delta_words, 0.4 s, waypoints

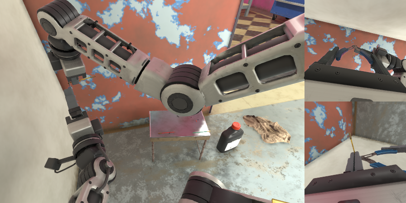R -243 274 432, -27 90 34, 47 43 -77, 1. L -222 306 346, -48 -20 85, 10 -98 -17, 96. Camera 838, -1 65 76, 100 1 0

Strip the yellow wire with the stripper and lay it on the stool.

R left 4 up 1 near 2 close 1 L right 0 tipaway 0 close 1
